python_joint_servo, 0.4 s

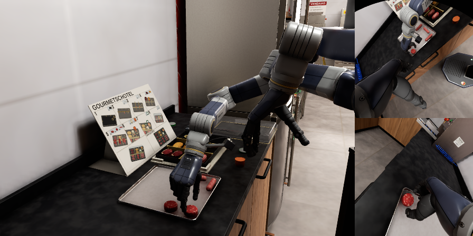R joints 21 64 -89 85 58 -52 10, 497 51 40, 0 0 -100, 57 82 0, 33, tips 15 14 124, 15 80 125, 6 44 74, -10 40 66, -22 39 60. L joints -61 98 58 125 -100 -114 -100, 303 186 272, -30 22 -93, -76 53 37, 96, tips 15 12 123, 21 -106 124, 4 -106 125, -13 -107 122, -28 -104 102. Torso joints 669. Base. Camera 567 792 549, -5 -95 -31, -100 6 -3
right.servo_j([0.371, 1.120, -1.557, 1.477, 1.008, -0.906, 0.183])
right.gripper.move(0.033)
right.move_thumb(0.015, 0.014, 0.124)
right.move_index(0.015, 0.080, 0.125)
right.move_middle(0.006, 0.044, 0.074)
right.move_ring(-0.010, 0.040, 0.066)
right.move_little(-0.022, 0.039, 0.060)
left.servo_j([-1.069, 1.703, 1.009, 2.182, -1.745, -1.988, -1.742])
left.gripper.move(0.096)
left.move_thumb(0.015, 0.012, 0.123)
left.move_index(0.021, -0.106, 0.124)
left.move_middle(0.004, -0.106, 0.125)
left.move_ring(-0.013, -0.107, 0.122)
left.move_little(-0.028, -0.104, 0.102)
torso.move(0.669)
base.move(0.000, 0.000, 0.000)

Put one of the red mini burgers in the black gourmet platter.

right.servo_j([0.376, 1.079, -1.580, 1.467, 0.968, -0.877, 0.185])
right.gripper.move(0.027)
right.move_thumb(0.015, 0.017, 0.124)
right.move_index(0.015, 0.076, 0.125)
right.move_middle(0.006, 0.044, 0.073)
right.move_ring(-0.010, 0.040, 0.065)
right.move_little(-0.021, 0.040, 0.059)
